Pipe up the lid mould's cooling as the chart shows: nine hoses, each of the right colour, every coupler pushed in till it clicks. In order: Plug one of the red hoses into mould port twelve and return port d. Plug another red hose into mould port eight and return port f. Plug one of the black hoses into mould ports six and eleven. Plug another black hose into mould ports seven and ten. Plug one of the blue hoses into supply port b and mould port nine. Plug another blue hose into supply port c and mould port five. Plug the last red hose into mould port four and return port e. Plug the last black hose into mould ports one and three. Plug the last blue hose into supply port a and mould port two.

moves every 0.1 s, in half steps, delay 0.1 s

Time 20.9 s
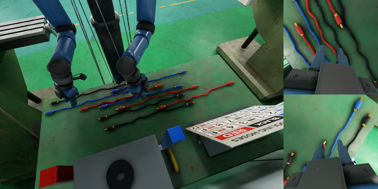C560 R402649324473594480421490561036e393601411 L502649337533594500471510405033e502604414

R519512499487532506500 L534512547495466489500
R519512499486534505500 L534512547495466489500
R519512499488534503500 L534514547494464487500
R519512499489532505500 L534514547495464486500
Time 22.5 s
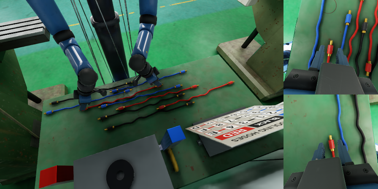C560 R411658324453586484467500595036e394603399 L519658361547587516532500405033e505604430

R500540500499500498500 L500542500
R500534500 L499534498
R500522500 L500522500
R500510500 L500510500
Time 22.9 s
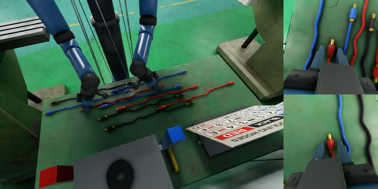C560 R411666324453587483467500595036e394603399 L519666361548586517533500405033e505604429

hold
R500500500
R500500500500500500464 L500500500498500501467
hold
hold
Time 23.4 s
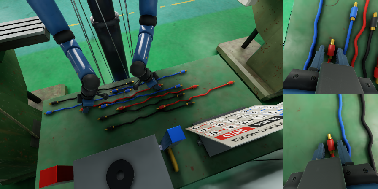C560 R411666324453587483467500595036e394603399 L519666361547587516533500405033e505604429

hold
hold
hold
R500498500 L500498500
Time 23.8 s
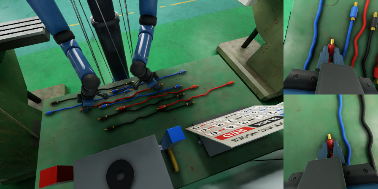C560 R411666324453587483467500595016e394603399 L519666361547587516533500405015e505604429

R500488500 L500488500
R500474500 L500474500
R502456499 L497458499
R502448499 L498448497
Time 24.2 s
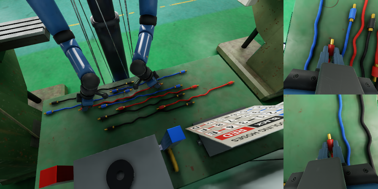C560 R411662323453587483467501595015e394603399 L519662361547587516532500405015e505604430

R502460499 L499460498
R500480500 L499480498
R500492500
hold
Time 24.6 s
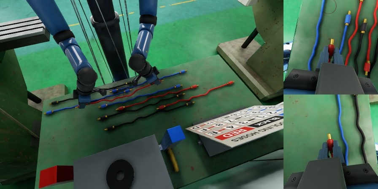C560 R412655323453587483467500595015e394603399 L518655360547587516533500405015e505604429

hold
hold
R497494492500496500500 L499496491498506501500
R494488480500488500500 L496494481498512501500
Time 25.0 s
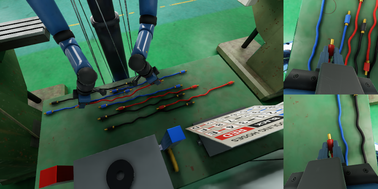C560 R411654323453587483466500594015e394603399 L518655359547587515531500405015e505604429

R491480465500480500500 L488494465497520502500
R487474453501472502500 L481494450495530503500
R491472448500468500500 L471494440492534503500
R497472449500466500500 L462496434491536504500
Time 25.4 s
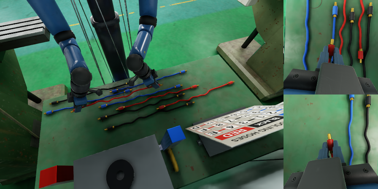C560 R409649313457587474448500586015e396604398 L514653349548588502511496401015e505604426

R503474452498464501500 L454498432492536506500
R509476453498464501500 L447498430492536506500
R511476452500466500500 L446500428491536504500
R513476452502466499500 L443500427491536504500
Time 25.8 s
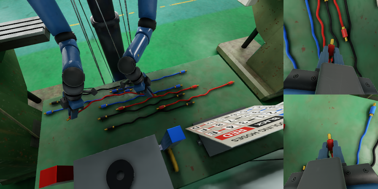C560 R411644302465587464427499568015e398604395 L503653333543589484483490402015e503604419

R515476454500466500500 L440502427492536506500
R513476455499466498500 L440502427492536506500
R513476455499466498500 L439500428492536506500
R513478455500466500500 L439498428492536506500
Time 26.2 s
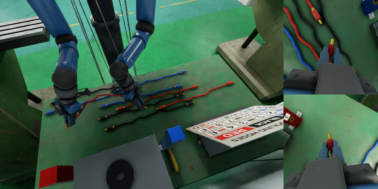C560 R413638292477587456412500547015e400604391 L490654317533588468457484411015e499603411

R513476455500466500500 L440500430492536506500
R513478455500466500500 L440500430492536506500
R515476454500466500500 L438500431492538506500
R514476457502466499500 L438500431492538506500
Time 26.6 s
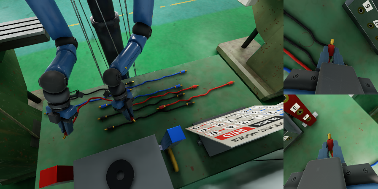C560 R416633281489587452402499521015e402604384 L476654301519587455435477428015e495602402

R515476458502466499500 L438500431492536506500
R514478457500466500500 L437498429492536506500
R514478457499466498500 L438498431491536504500
R513476459499466498500 L439500432491534504500
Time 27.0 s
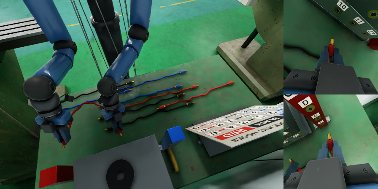C560 R420628272503587451400500495015e403603375 L462654285503584446418471450015e491598391

R511478463500468500500 L444500439493532505500
R512482468500474500500 L452498448493530505500
R509486477500482500500 L465498463495522503500
R507490486500488500500 L480498477497512502500
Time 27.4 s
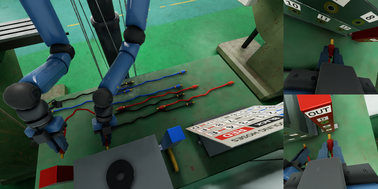C560 R422625264512587452403500475015e403601367 L451654273489582443410467470015e487593380

R504496495500494500500 L490498490498506501500
R500496500
hold
hold
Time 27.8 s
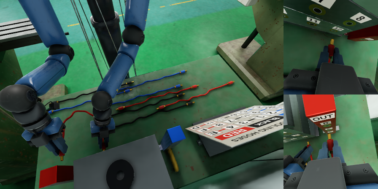C560 R422624264514587453404500472015e403600366 L450654272487581443410466473015e487592379

R500500500
hold
hold
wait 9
R503500493502498499500 L503500493
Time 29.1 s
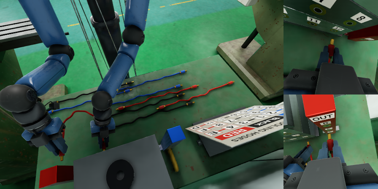C560 R422624263514587453404500472015e403600366 L450654272487581443410466473015e487592379

R507500486 L504500485
R506500481503500501500 L507498478
R507500478 L508500476
R508500480 L507500478
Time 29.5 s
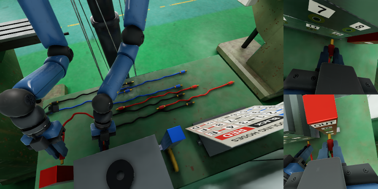C560 R424624260514588454404500471015e404599361 L451654268487581443410466473015e486590375

R506500481 L506498481
R505500479 L506498481
R508500476 L508498473
R511500466 L510498464
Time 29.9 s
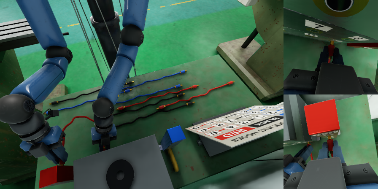C560 R425624256514588455404501471015e405597357 L453654264486581444410466473015e486586370

R512500460 L512500460498498501500
R512500460 L512498460
R510500462494500499500 L512498460
R510500464 L510498464
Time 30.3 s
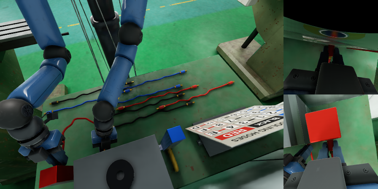C560 R425624254514589457404501471015e406596353 L453654263486582445410466473015e485583366

hold
hold
hold
R506500474 L506500474
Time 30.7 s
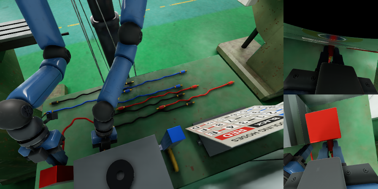C560 R425624254513589457404501471015e406595353 L453654263486583445410466473015e485583365

R504500485 L503500483
R502500496 L502500496
R499500506 L500500507
R498500508 L498500508
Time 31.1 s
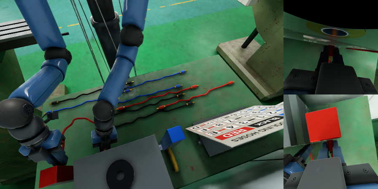C560 R425624254514588455404500471015e405597356 L453654263486581443410466473016e486586370

L498500508
hold
R500498507
hold
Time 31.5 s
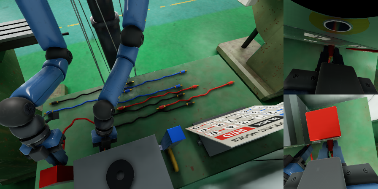C560 R425625254514587454404500471015e405598357 L453654263486581442410465473016e486587370

hold
R500498510501500502514 L500500510502500499514
hold
R498498511502500499500
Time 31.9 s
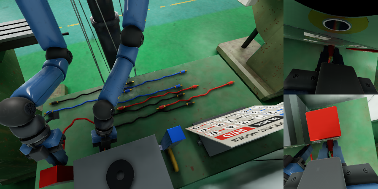C560 R425625254514587453404500471015e405598357 L453654263487581442410466473016e486587370

hold
L497498509
hold
L500498500
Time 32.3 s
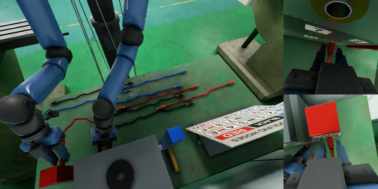C560 R425624256514588454404500471029e405598358 L452654264487581443410466473030e486587371

R499492503 L502492503
R500480510 L506484513
R501472523500506500500 L520476530502496499500
R508468536500512500500 L538474545502488499500
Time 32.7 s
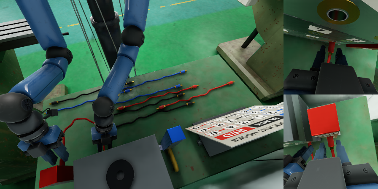C560 R425621258513588454404500473029e405598359 L455651267488581443410466471030e488590376

R518478544499520498500 L560484556504478499500
R524494546497528499500 L581496561508472497500
R530506547497532499500 L590504562507468495500
R532516546499534498500 L593508562507466495500
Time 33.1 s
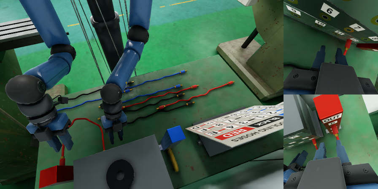C560 R430618268504587451400501492029e407601367 L471649280500584445417469453030e494598389

R532524546499534498500 L594508564508466494500
R530526547498534497500 L593506565508466494506
R530528547498534497500 L592506568508464497500
R530532547498534497500 L592508568508464497500
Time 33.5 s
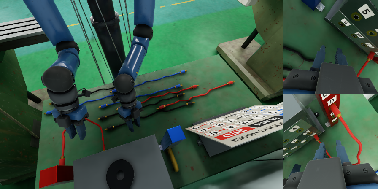C560 R437624279493586450402503519029e408602375 L491650295515587452432475432032e499602401

R530534547499532498500 L594508567508466494500
R530532547499532498500 L594506567508466494500
R530532547499534496500 L594506567508464494500
R528534549499534496500 L594506567508464494500
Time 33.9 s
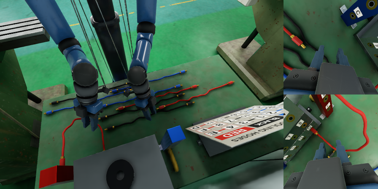C560 R443632289482586452410505544029e408603379 L511652310529588464451481415036e502603411

R528534549498534497500 L592506568508466494500
R528534549499534498500 L592506571508466494500
R531532549501534497500 L592506571508464494500
R531532549499534496500 L592506568508464494500
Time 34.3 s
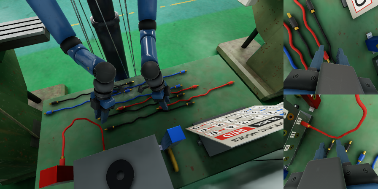C560 R450639300471585457425507565029e411603380 L532653325540589478474488404036e504604418

R531534549498534497500 L591506569509466496500
R530534547499534498500 L589504567509466496500
R531532549499534498500 L591504569508466494500
R529532550499534496500 L589506570508466494500
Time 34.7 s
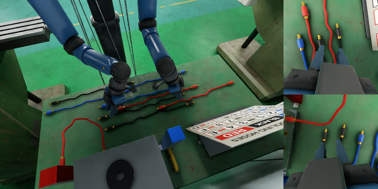C560 R457647311462585464445510583029e415602379 L552654340546589495500494400036e504604420

R529532550499532496500 L587506571508466494500
R530532547498532497500 L584504566508466494500
R524526539499526498500 L569504555507472495500
R517518529501520497500 L551502540505480497500
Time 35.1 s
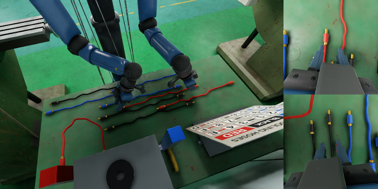C560 R463653321456585472465512593029e420601378 L569655354548587511523499403036e504604419

R511512517501512497500 L530500523503488498500
L513500508
hold
R498500501
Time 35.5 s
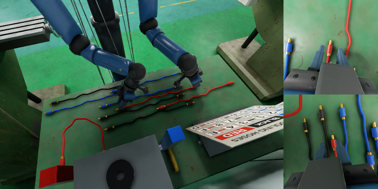C560 R465655323455586475471512595029e422600378 L573655357548587514528500404036e505604418

hold
hold
R499510503507500503500 L501512502500498500500
R498522504512500504500 L502524503
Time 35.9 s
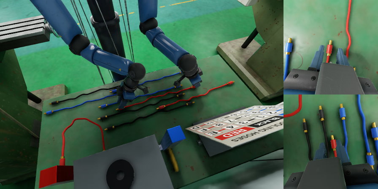C560 R464656324455586477470510595029e422600378 L573657357548587515529500404036e505604418

R499534506515502504500 L501532502499498498500
R499540506515500504500 L501536502
R499534503509500503500 L501532502
R498526501 L500524500
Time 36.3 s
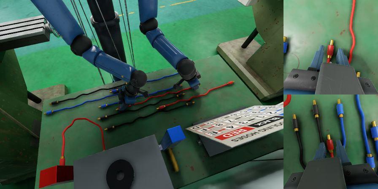C560 R464664325452586485471500596029e425599375 L574664358548586515530500405036e505604418

R500514500 L498514501
R499510503
hold
R500510500502498499470 L501502497500500500464
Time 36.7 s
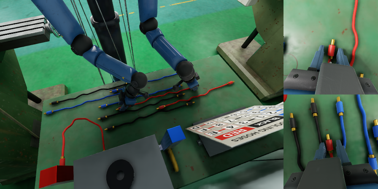C560 R464665325452586484471501596029e426599375 L573666358548586515530499405036e505604417

hold
L502500499
R498508501504500499500
hold
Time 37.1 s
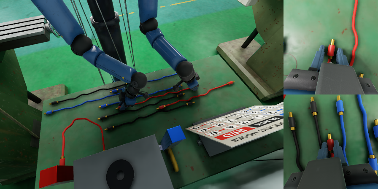C560 R464666325452586485471500596016e426599375 L574666358548586515530499405019e505604417

hold
R500500500 L500498500
R500490500 L500488500
R500476500497500499500 L500476500
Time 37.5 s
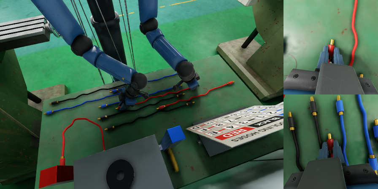C560 R464665325452587486471500596016e426599375 L574665358548586515530500405015e505604418

R502458496491500497500 L497460499
R504450495485500496500 L496452498501500502500
R501458497486500497500 L496460498
R501474497489500498500 L499474498
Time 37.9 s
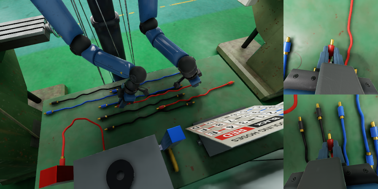C560 R465656324455586478471509595016e423600377 L573656357548587515530500405015e505604418

R501488497493500497500
L499498498
hold
hold
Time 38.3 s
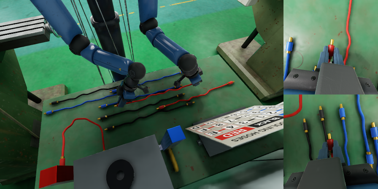C560 R465654324456586475471512595016e422600378 L573655357548587515530500405015e505604418

R486492497499496498500 L490498492500504500500
R469484490498490497500 L476494480500510500500
R445474484497482495500 L456490464500520500500
R426464480493474493500 L437490451500528500500
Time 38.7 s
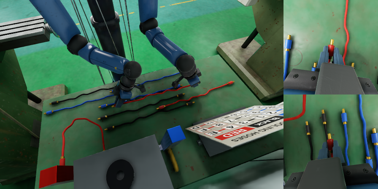C560 R458651322460587471464514592016e414602382 L568654352549587511522500402015e505604418

R418458479492470491500 L423488441500532500500
R417456477492468491500 L418486437500532500500
R421456476493468490500 L416488434500534500500
R427458477493470490500 L413490433498534501500
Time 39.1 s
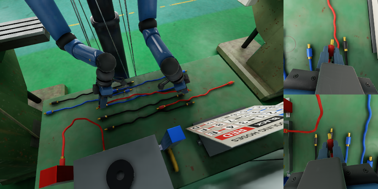C560 R440641317476588459445523580016e396604394 L550651339551586499497501400015e504604418

R430462475490470490500 L413490433498534501500
R430466472490470490500 L412490434500534500500
R430470468493468490500 L412488434500532500500
R432478464493468490500 L412488434499532503500
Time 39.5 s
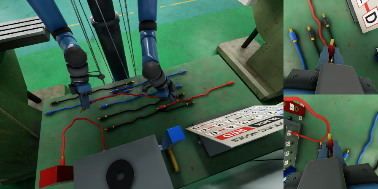C560 R424634310494587450430532564016e391602408 L530649324549586486472501404015e503604412

R436486459493468490500 L411488433499534503500
R438490452493468490500 L409490434500534500500
R443496449492468488500 L412490434500532500500
R451504446492468488500 L412488434499534503500
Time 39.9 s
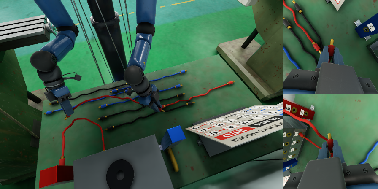C560 R411632300515583447420542543016e399602409 L510646310544586475449501414015e500602403

R462514441493468490500 L409488434499534503500
R473520439493468490500 L407488435500534500500
R487526439494466487500 L407488435500534500500
R502532436494466487500 L410488435498532501500
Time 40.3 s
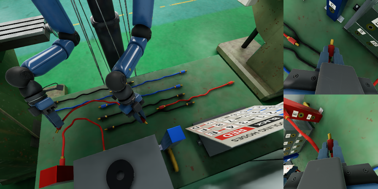C560 R405636287536578449416551520016e401604394 L490644295536586464428501430015e494599392

R515538434495468489500 L410488435498532501500
R528542435495468489500 L408488437501534502500
R542544437494466487500 L410488438501534502500
R550544439493468490500 L411488440498532501500
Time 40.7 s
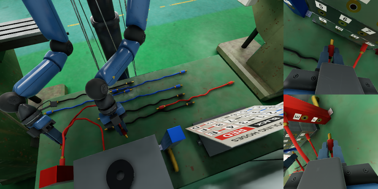C560 R411646272555572457420559496016e396603375 L469642281526586457413501450015e486593380

R553540447494472492500 L417488445498528501500
R553534457496474491500 L429490452500526500500
R545524470495480493500 L446492464501520502500
R531516481498488497500 L465494478499512503500
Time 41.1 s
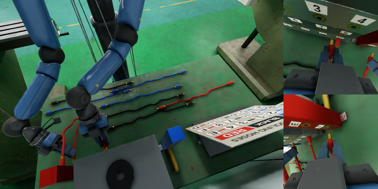C560 R421653261567566466426564478016e395598359 L453640270517586453405501468015e479585370

R517508493500494500500 L482496491498508501500
R509502499500496500500 L493496497
hold
hold
